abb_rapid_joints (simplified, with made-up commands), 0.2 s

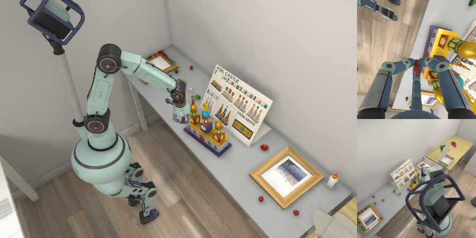R joints 32 12 115 12 47 -30, 355 -204 236, 4 7 -100, 98 -18 3, 9, tips 0 -13 146, 11 6 146, -11 7 146. Torso joints 272. Base. Camera -157 -1135 1474, 30 58 -75, 82 -56 -10
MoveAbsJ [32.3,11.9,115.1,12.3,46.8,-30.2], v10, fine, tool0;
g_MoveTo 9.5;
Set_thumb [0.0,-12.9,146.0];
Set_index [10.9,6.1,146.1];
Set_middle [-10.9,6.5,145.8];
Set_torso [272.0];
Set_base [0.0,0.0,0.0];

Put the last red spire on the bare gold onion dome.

MoveAbsJ [36.6,14.4,107.2,11.4,52.0,-27.6], v300, fine, tool0;
g_MoveTo 0.0;
Set_thumb [0.0,3.2,137.4];
Set_index [-9.6,-5.7,132.6];
Set_middle [9.4,-5.3,132.3];
